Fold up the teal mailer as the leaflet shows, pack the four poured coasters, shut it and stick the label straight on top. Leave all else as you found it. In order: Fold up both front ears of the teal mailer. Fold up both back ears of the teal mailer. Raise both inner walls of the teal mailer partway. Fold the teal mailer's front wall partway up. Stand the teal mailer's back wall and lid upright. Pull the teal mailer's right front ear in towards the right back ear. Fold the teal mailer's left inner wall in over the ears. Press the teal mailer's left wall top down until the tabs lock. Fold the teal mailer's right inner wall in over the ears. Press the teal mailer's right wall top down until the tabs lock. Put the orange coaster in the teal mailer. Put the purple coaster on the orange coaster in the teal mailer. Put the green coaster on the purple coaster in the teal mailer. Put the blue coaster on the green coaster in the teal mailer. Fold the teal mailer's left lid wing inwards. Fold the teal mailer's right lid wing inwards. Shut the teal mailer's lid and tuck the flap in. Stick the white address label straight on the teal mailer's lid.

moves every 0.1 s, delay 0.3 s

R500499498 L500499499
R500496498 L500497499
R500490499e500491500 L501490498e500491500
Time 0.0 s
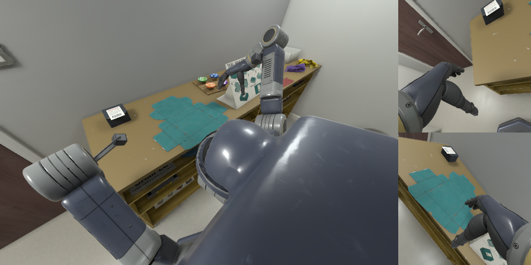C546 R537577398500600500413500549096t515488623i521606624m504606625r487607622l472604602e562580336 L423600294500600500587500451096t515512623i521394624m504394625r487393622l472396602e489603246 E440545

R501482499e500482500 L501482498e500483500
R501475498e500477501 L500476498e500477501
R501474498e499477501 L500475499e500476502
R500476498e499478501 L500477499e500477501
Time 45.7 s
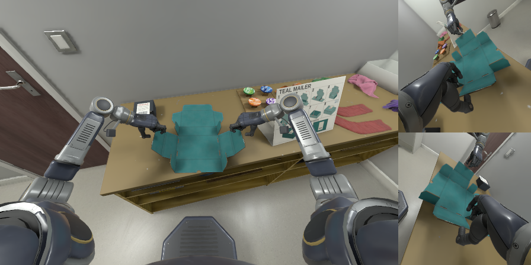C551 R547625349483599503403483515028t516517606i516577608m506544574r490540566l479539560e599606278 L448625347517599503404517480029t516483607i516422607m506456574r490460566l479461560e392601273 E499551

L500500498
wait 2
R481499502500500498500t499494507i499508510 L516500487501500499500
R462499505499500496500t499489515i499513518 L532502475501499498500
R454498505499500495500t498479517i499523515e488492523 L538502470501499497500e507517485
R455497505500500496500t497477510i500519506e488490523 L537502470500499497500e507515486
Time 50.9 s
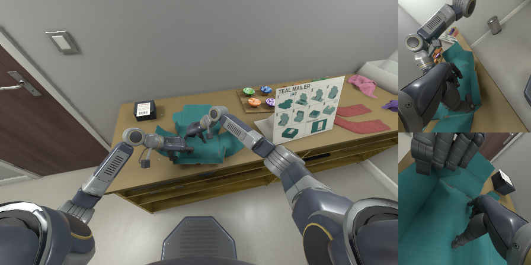C551 R492651359501600501401501515072t514487623i513606623m506544574r490540566l479539560e570603303 L480637329523597504405524482029t519484607i516422607m506456574r490460566l479461560e403617264 E499551

Ri502498501 L499509514500506499500
L499507504500502499500t498501500
L499503491500497498500e496505486
L499498480500493498500
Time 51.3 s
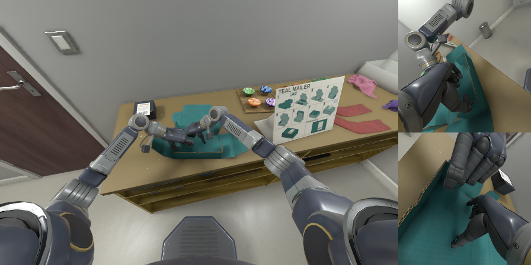C551 R492651359501600501401501515073t515487623i515607623m506544574r490540566l479539560e570604302 L480637338523597501403523495028t514482606i516422607m506456574r490460566l479461560e403611277 E499551

Rt501504501 L499496473500491499500t502502501
Rt500504501i502497501 L500498472499491499500t504502501
L500496476499492498500t504502501
L501490481500494498500t504501500
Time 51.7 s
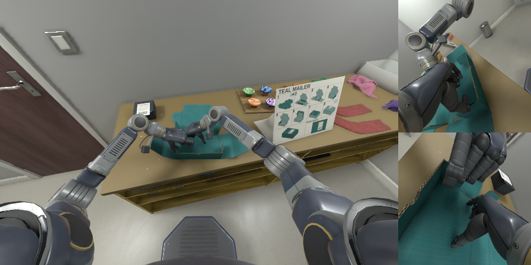C551 R492651359501600501401500515073t516487623i515606623m506544574r490540566l479539560e570604302 L480636336523597503403523492028t510482606i516422607m506456574r490460566l479461560e402612273 E499551

R501512497 L500481489500497499500t502500500
Rt500505501 L500476495
Ri502496502 L500483498
hold
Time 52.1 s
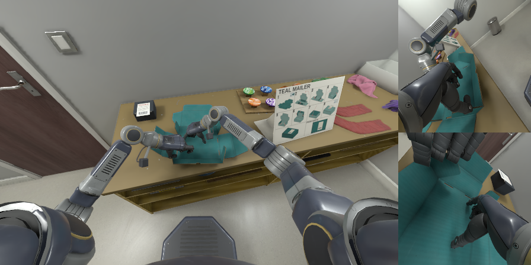C551 R492651359500600501401500515073t516487623i516607623m506544574r490540566l479539560e570604302 L480633326524597506405524480030t515485607i516422607m506456574r490460566l479461560e402617262 E499551

Rt500505501i501495502
hold
hold
hold
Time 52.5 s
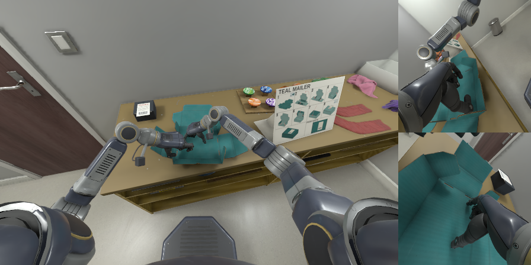C551 R492651359501600501401501515073t516487622i516607623m506544574r490540566l479539560e570604302 L480627324524597505405524480030t516484607i516422607m506456574r490460566l479461560e401615263 E499551

Ri502494502
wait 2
Rt499504500
Ri501493502
hold
Ri501492503
Ri502491503
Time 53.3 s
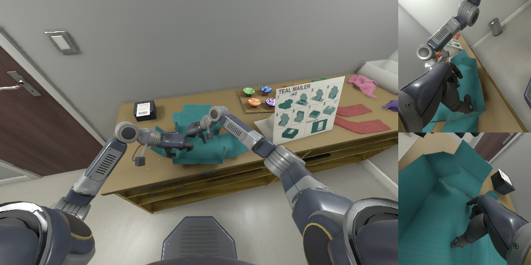C551 R492651359501600501401501515073t515488622i515607623m506544574r490540566l479539560e570604302 L480627324524597505405524480030t516484607i516422607m506456574r490460566l479461560e401615263 E499551

Ri502489503
hold
Ri502488503
Ri502487504
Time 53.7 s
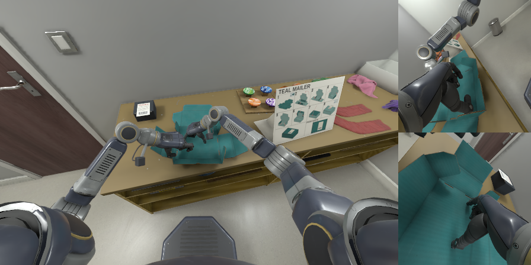C551 R492651359501600500401501515073t515487622i515607623m506544574r490540566l479539560e570604302 L480627324524597505405524480030t516484607i516422607m506456574r490460566l479461560e401615263 E499551

Ri502485504
hold
R502512497
hold
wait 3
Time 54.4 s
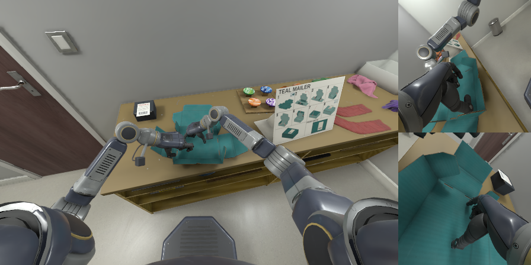C551 R492651359500600501401500515072t515487622i515606623m506544574r490540566l479539560e570604302 L480627324524597505405525480030t516484607i516422607m506456574r490460566l479461560e401615263 E499551

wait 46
R502504497 L494491516e493488515
R502496497 L489483533501500500500e491479529
R502488498 L493489544503501500500e497480534
R504483497t500498501 L499500548505502501500
R515485486t500497500i499506499 L502506550506502501500
R526492473500501500500i498512497 L502507551506502500500
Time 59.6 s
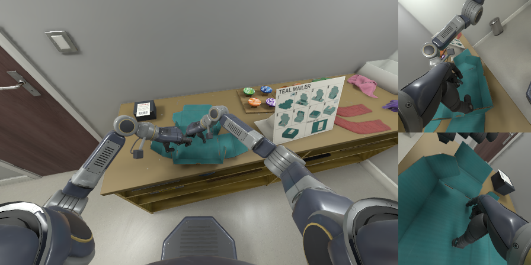C551 R492650358501600500401501515066t515491622i516599625m506544574r490540566l479539560e571603302 L478623331524597506405524480030t516484607i516422607m506456574r490460566l479461560e399610269 E499551

R520498464i498512497 L502507551506502500500e515485532
R505501462t500499500 L502508551507502501500e517483532
R491505464500500499500i500503499 L501508552507502501500e522483532
R484508470 L500508552506502500500e526482532
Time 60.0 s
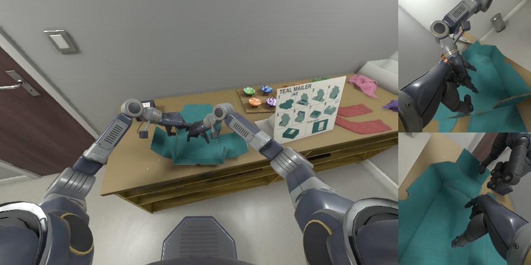C551 R498645352502600500401502515067t515489623i516598626m506544574r490540566l479539560e577604297 L477624353524596512404525485030t516484607i516422607m506456574r490460566l479461560e403604283 E499551

R488511482 L500508551506502500500e530480532
R496514494 L501510547506501501500e533479530
R500515499 L501518533505501501500
R500515499 L501528517
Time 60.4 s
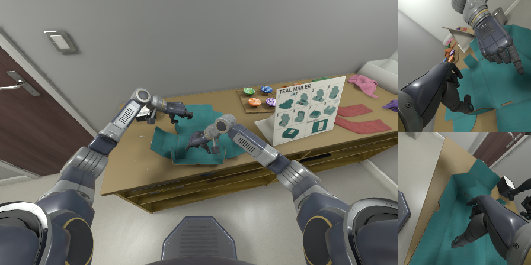C551 R496647337503600500401503516072t515488623i515605624m506544574r490540566l479539560e580611290 L478627376524595519404526490030t516484607i516422607m506456574r490460566l479461560e411596297 E499551

R501513498 L499534504
L498534499
R500512500t502500500 L498523499
hold
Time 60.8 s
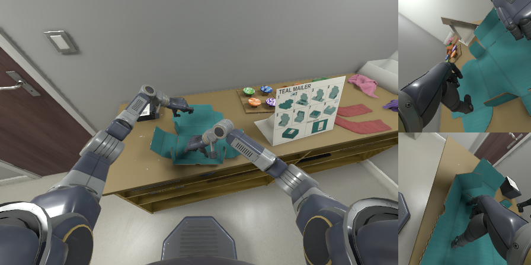C551 R494651336500600501401500516072t514488623i515606623m506544574r490540566l479539560e579613288 L478637392524594524404526494030t516484607i516422607m506456574r490460566l479461560e425592307 E499551

hold
hold
Rt502502501
Ri501499500
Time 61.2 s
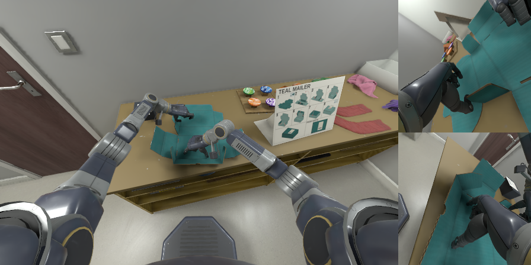C551 R494651336500600501401500516073t514487622i515606623m506544574r490540566l479539560e579613288 L478644392524594524404526494030t516484607i516422607m506456574r490460566l479461560e427593307 E499551

Ri501498501
Ri501497501
Ri500495501
Ri500494501
Rt502503500i500493502
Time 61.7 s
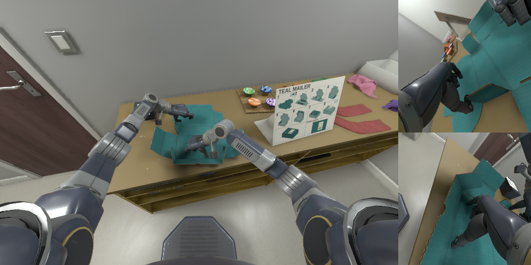C551 R494651337500600501401500516073t515487623i515606623m506544574r490540566l479539560e579613288 L478644392523594524404526494030t516484607i516422607m506456574r490460566l479461560e427593307 E499551

Ri500491503
Ri501489504
Ri501488503
Rt503505501i501486503
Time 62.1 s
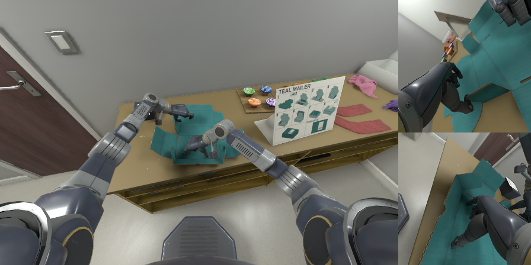C551 R494651337500600501401499515073t515486622i515605623m506544574r490540566l479539560e579613288 L478644392523594524404526494030t516484607i516422607m506456574r490460566l479461560e427593307 E499551

Rt503506501
hold
Rt502505501i500487503
hold
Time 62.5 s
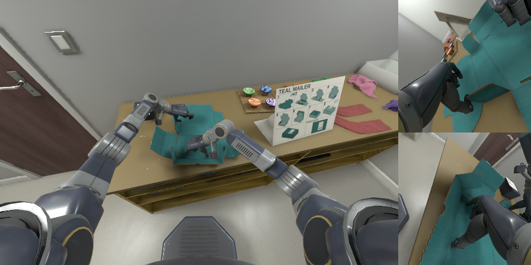C551 R494651337500600501401499515072t516487622i516604624m506544574r490540566l479539560e579613288 L478644392523594524404526494030t516484607i516422607m506456574r490460566l479461560e427593307 E499551

hold
hold
hold
hold
Rt501504501
hold
hold
hold
hold
hold
hold
hold
Rt500504501i501487503
hold
hold
hold
hold
hold
Rt500505501
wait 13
Rt499505501
hold
hold
hold
hold
hold
Ri502487504
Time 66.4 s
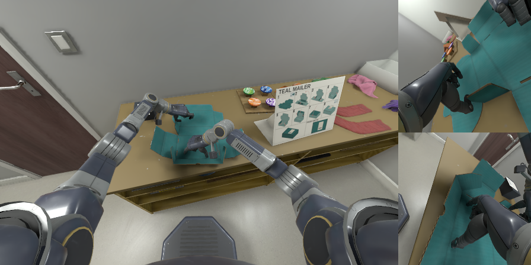C551 R494651337500600501401500516071t515488622i515604624m506544574r490540566l479539560e579613288 L478644392523594524404526494030t516484607i516422607m506456574r490460566l479461560e427593307 E499551

hold
Ri502487503
hold
Ri501488503
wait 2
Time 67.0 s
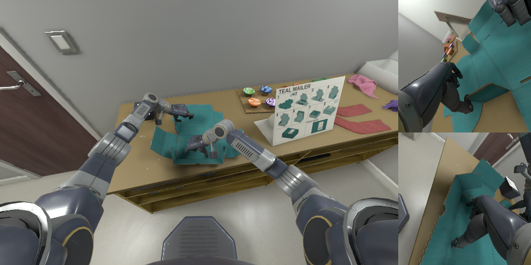C551 R494651337500600501401500516071t515488622i516604624m506544574r490540566l479539560e579613288 L478644392523594524404526494030t516484607i516422607m506456574r490460566l479461560e427593307 E499551

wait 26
Rt498505501
hold
hold
hold
Ri501488503
hold
hold
hold
Rt499504501
Rt499504500
hold
hold
Rt499505501
hold
hold
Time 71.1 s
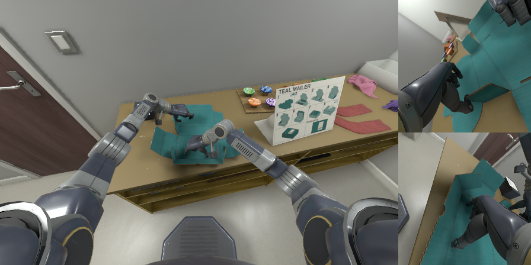C551 R494651337500600501401500516071t515488622i515604624m506544574r490540566l479539560e579613288 L478644392523594524404526494030t516484607i516422607m506456574r490460566l479461560e427593307 E499551

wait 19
L500500495
L501500490
L501501489
L500499491
L500495491t500499499
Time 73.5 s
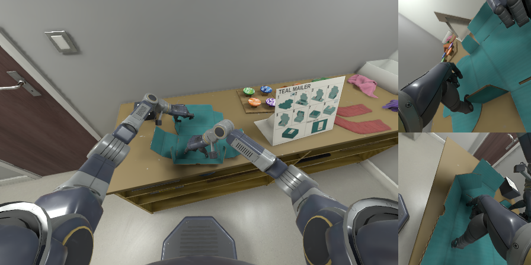C551 R494651337500600501401500516071t515488622i515604624m506544574r490540566l479539560e579613288 L478644390523594524404526494030t516484607i516422607m506456574r490460566l479461560e425595305 E499551

L500491488
L500488485500500499500t503499500
L500486482e483505488
L500487478502500500500t505501500e481507485
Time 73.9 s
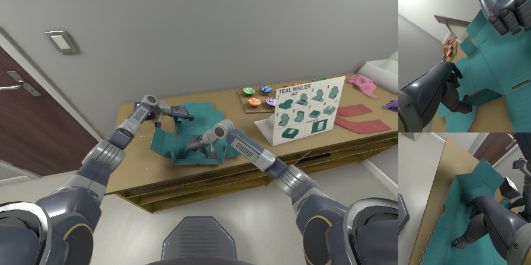C551 R494651336500600501401500516071t515488622i515604624m506544574r490540566l479539560e579613288 L478643386523594525403525494029t513483607i516422607m506456574r490460566l479461560e422597303 E499551

L500489474503500500500t507501500e481512479
L501492471505500500500e482517475
L501497469506499500500t508502500e484519472
L500501470506499500500t508502500
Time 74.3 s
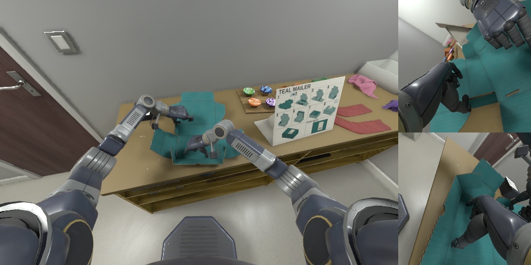C551 R494651336500600501401500516071t515488622i515604624m506544574r490540566l479539560e579613288 L478637379524593527403526496028t512482606i516422607m506456574r490460566l479461560e415600297 E499551

L500505472505500499500
L501508476504500499500t506502500
Rt499505501 L501510482503500499500
L501509488t503501500
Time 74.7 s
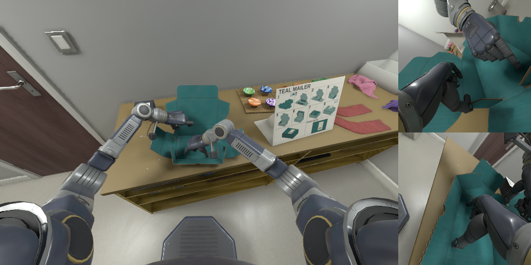C551 R494651337500600501401500516071t515488622i515604624m506544574r490540566l479539560e580613288 L478635367523590536403525498029t516483607i516422607m506456574r490460566l479461560e408607286 E499551

L500508493t502501500
L500508497t502501500
hold
Lt503502500
